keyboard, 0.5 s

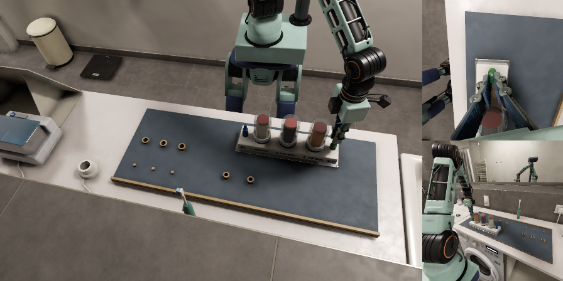R 310 798 560, 0 100 -1, 7 -1 -100, 8. Base. Camera 914, -8 81 58, 100 9 0

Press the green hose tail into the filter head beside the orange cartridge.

> f12 x8
